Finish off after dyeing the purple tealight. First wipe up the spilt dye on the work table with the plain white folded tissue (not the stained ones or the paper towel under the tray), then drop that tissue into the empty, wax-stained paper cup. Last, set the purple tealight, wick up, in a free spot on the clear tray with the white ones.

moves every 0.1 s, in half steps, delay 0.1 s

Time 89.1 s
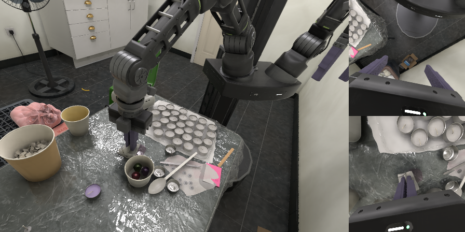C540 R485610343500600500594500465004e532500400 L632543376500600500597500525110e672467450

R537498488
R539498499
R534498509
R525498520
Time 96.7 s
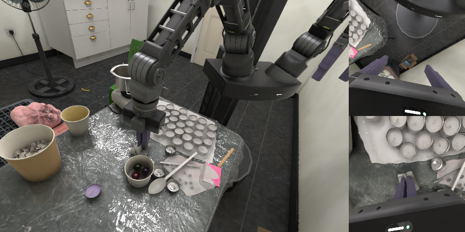C540 R493610346500600500594500465004e535494402 L632543376500600500597500525110e672467450

R468498509
R468498499
R478500488
R488498481
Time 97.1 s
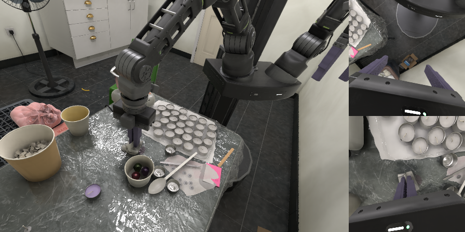C540 R486611347500600500594500465004e533497402 L632543376500600500597500525110e672467450

R501498476
R514498474
R526498481
R533498488
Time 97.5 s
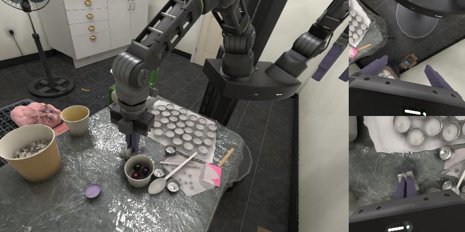C540 R487610341500600500594500465004e533500399 L632543376500600500597500525110e672467450

R535498499
R531498508
R522498519
R512500526
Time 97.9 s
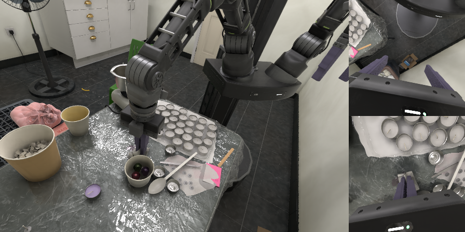C540 R494610341500600500594500465004e535497399 L632543376500600500597500525110e672467450

R497498528
R484498527
R472498520
R470498512
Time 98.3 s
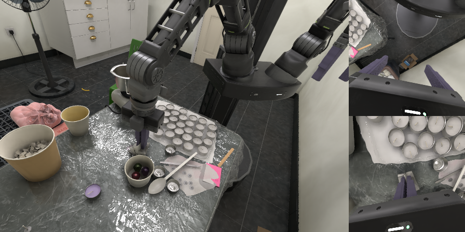C540 R492610347500600500594500465004e535495402 L632543376500600500597500525110e672467450

R471498502
R476498492
R485498484
R496498479
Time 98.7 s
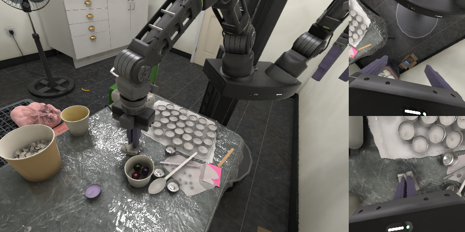C540 R486610346500600500594500465004e533498401 L632543376500600500597500525110e672467450

R509498477
R520498480
R527498487
R532498494
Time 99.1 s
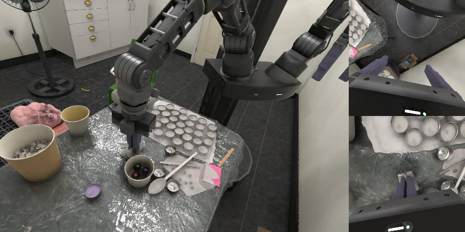C540 R488611341500600500594500465004e533500399 L632543376500600500597500525110e672467450

R532498506
R526498514
R514498522
R502498525
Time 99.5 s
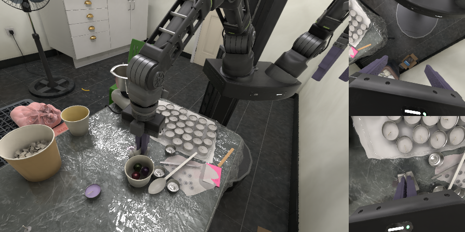C540 R494611342500600500594500465004e536496400 L632543376500600500597500525110e672467450

R490498525
R481498522
R474498514
R470498505
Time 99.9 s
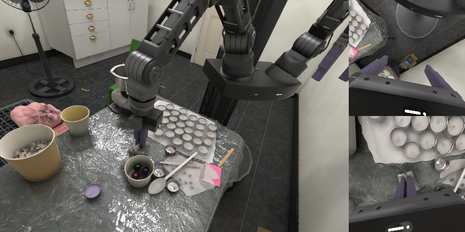C540 R491610347500600500594500465004e535495402 L632543376500600500597500525110e672467450

R473498496
R482498487
R494498483
R501498480
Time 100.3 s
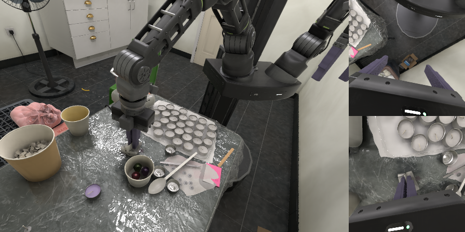C540 R486610345500600500594500465004e533498401 L632543376500600500597500525110e672467450

R504498488
hold
R501498502
hold
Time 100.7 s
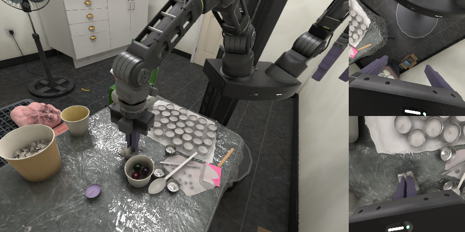C540 R486610343500600500594500465004e533500399 L632543376500600500597500525110e672467450

R503498501
R511498495
R522498490
R529498493
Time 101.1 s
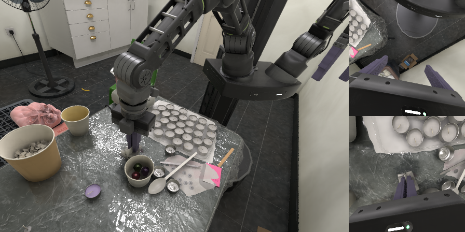C540 R487610342500600500594500465004e533500399 L632543376500600500597500525110e672467450

R531498499
R525498510
R518498517
R507498522
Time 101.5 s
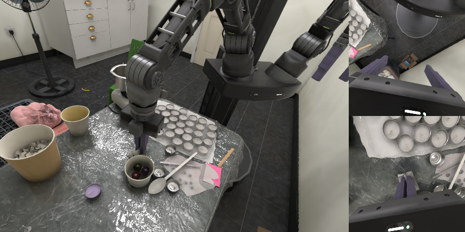C540 R493611342500600500594500465004e535497399 L632543376500600500597500525110e672467450

R496498524
R485498521
R477498517
R474498507
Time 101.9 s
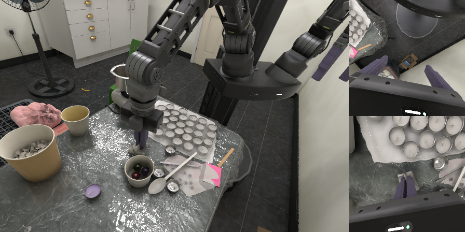C540 R491610346500600500594500465004e535495402 L632543376500600500597500525110e672467450

R475498502
R481498493
R490498485
R500498481
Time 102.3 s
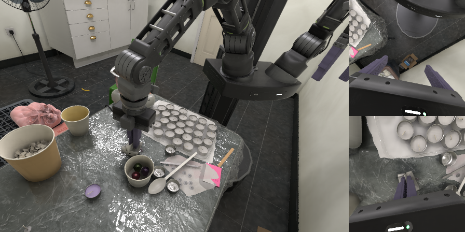C540 R486610345500600500594500465004e533498401 L632543376500600500597500525110e672467450

R510498482
R517498486
R525498491
R525498498
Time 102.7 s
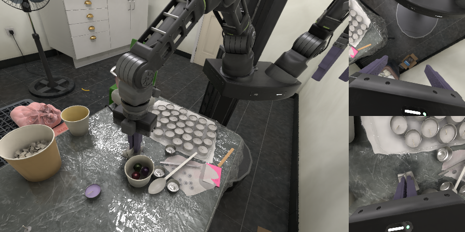C540 R489611342500600500594500465004e534499399 L632543376500600500597500525110e672467450

R523498507
R518498513
R512498519
R500498519
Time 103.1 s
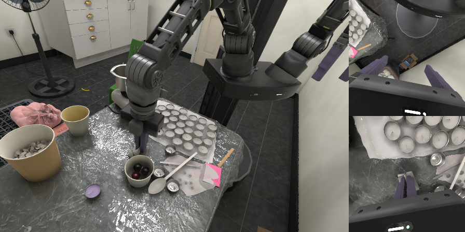C540 R493610343500600500594500465004e535496400 L632543376500600500597500525110e672467450

R491498520
R483498518
R479498511
R479498501
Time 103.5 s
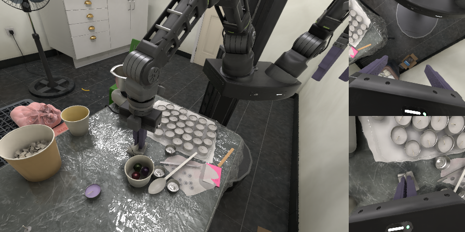C540 R490610346500600500594500465004e535495402 L632543376500600500597500525110e672467450

R482498495
R489498490
R497498488
R506498487
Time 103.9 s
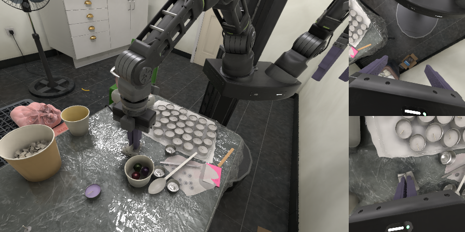C540 R487610345500600500594500465004e533498400 L632543376500600500597500525110e672467450

R513498487
R518498491
R519498497
R518498503
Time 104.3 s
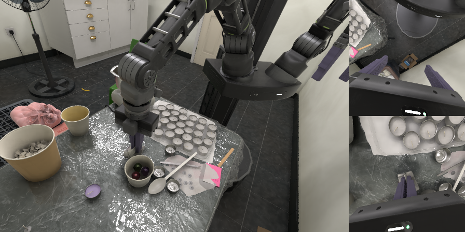C540 R489610342500600500594500465004e534498399 L632543376500600500597500525110e672467450

R517498508
R510498512
R502498515
R495498515
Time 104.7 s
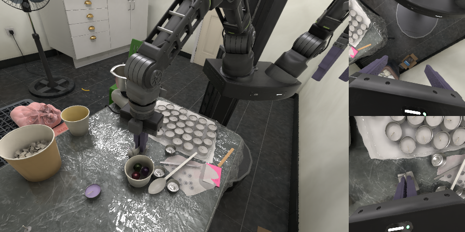C540 R492610343500600500594500465004e535496400 L632543376500600500597500525110e672467450

R490494514
R492476510
R493454504
R473438498
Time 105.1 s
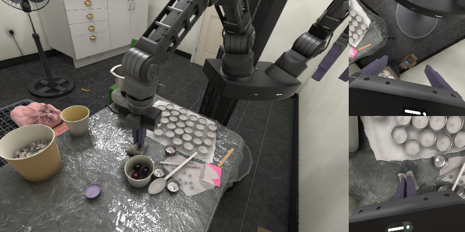C540 R490607345500600500594500465004e535495402 L632543376500600500597500525110e672467450

R446432494
R431438492
R429448493
R444460493
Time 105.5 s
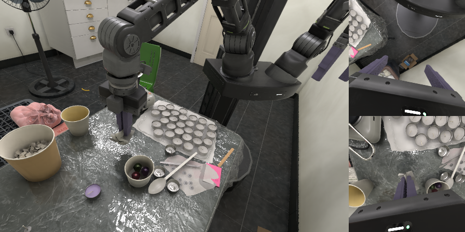C540 R478593344500600500594500465004e533496403 L632543376500600500597500525110e672467450

R462472496
R483486499
R497494502
hold
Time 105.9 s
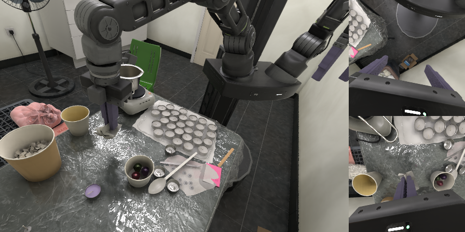C540 R471589343500600500594500465004e530501401 L632543376500600500597500525110e672467450

hold
R514514503
R530532507
R544550510
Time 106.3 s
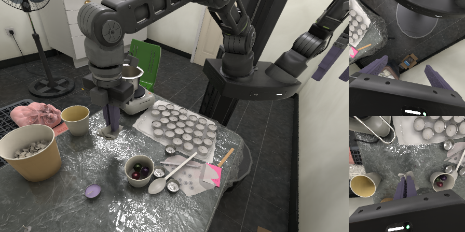C540 R473591343500600500594500465004e530501401 L632543376500600500597500525110e672467450

R550560508
R539564508
R523560507
R509544504e490516495
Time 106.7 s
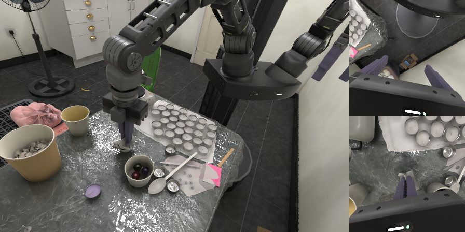C540 R481605344500600500594500465004e532498401 L632543376500600500597500525110e672467450

R504528502
R502512503
R501502502
hold
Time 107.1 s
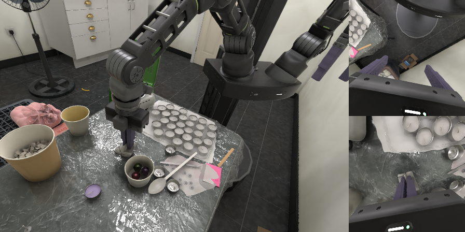C540 R482611345500600500594500465004e531501400 L632543376500600500597500525110e672467450

hold
R501500497
R502500492
R511498488
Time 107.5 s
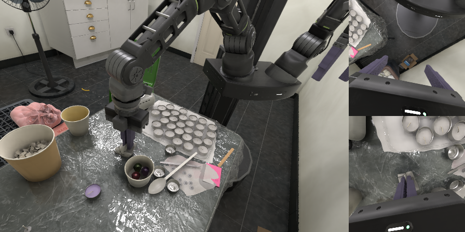C540 R482611344500600500594500465004e531501400 L632543376500600500597500525110e672467450

R522498490
R530500495
R533500500
R532498506
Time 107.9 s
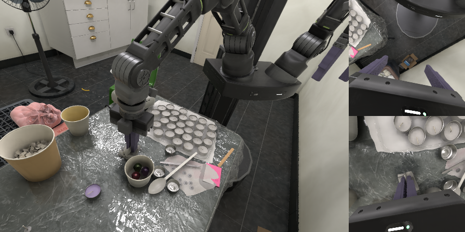C540 R486611342500600500594500465004e532500399 L632543376500600500597500525110e672467450

R527500509
R516500511
R507500515
R493500514
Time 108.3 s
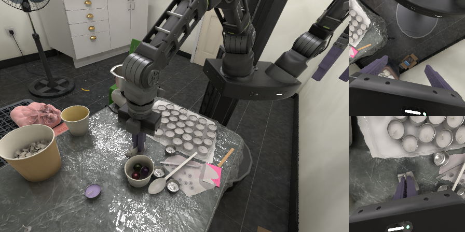C540 R491611343500600500594500465004e534497400 L632543376500600500597500525110e672467450

R481498515
R471498511
R470500505
R471500499
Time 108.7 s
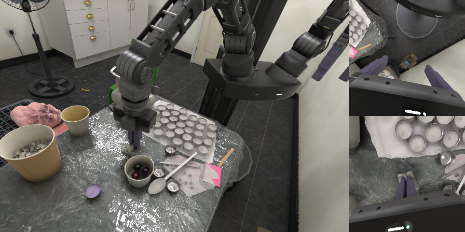C540 R486611345500600500594500465004e533498401 L632543376500600500597500525110e672467450

R476498496
R486500493
R496500490
R510498489
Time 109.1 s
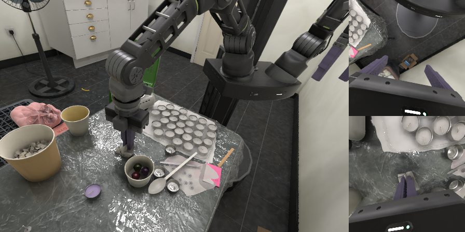C540 R482611344500600500594500465004e531501400 L632543376500600500597500525110e672467450

R521500492
R530500495
R535498499
R534498505
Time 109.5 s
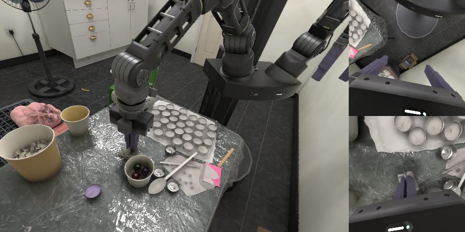C540 R486611342500600500594500465004e532500399 L632543376500600500597500525110e672467450

R527500509500500500500
R515500512
R504500514
R493498514
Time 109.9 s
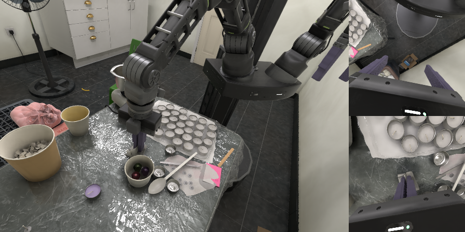C540 R491611343500600500594500465004e534497400 L632543376500600500597500525110e672467450

R483498514
R473500510
R469500503
R471500499
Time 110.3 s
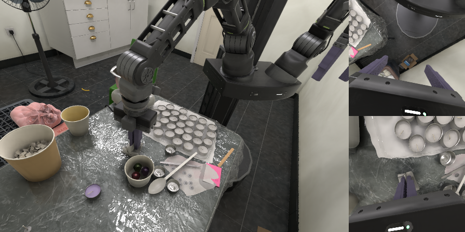C540 R487611345500600500594500465004e533497401 L632543376500600500597500525110e672467450

R476500496
R486498493
R495496492
R498480494
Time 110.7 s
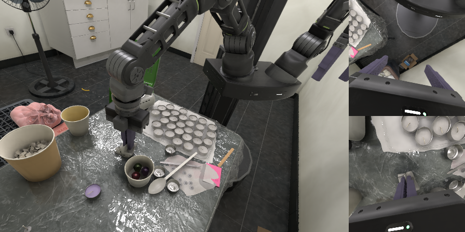C540 R482611344500600500594500465004e531501400 L632543376500600500597500525110e672467450

R497460499
R487440501
R474430500
R462432500
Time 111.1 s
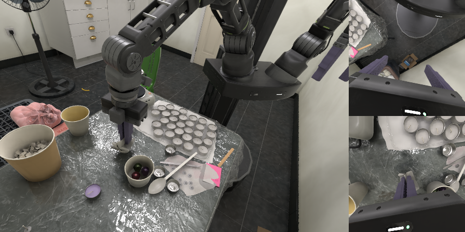C540 R480601343500600500594500465004e532499401 L632543376500600500597500525110e672467450

R456442502
R465458501
R478470502
R489484502
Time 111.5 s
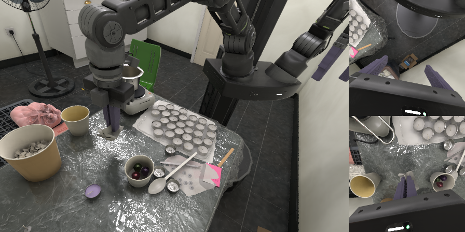C540 R471590343500600500594500465004e530500401 L632543376500600500597500525110e672467450

hold
hold
hold
R485492510498500501500
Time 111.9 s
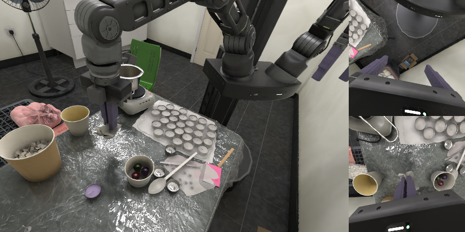C540 R470589343500600500594500465004e529501401 L632543376500600500597500525110e672467450

R466488517497502502500
R448482526494504502500
R436478534494506502500
R429476538492506503500
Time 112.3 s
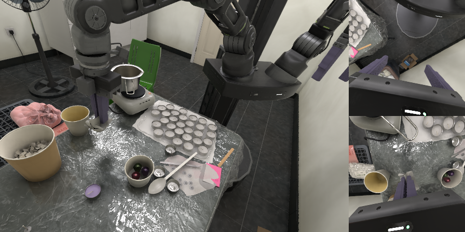C540 R461586347499600497593500463004e527503403 L632543376500600500597500525110e672467450

R428480539492506503500
R431494537493506504500
R438510530495506503500
R452512521495504503500
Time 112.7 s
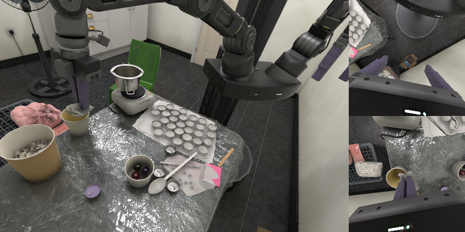C540 R446584355496600492591500458004e520509407 L632543376500600500597500525110e672467450

R468510516
R485504510
hold
hold
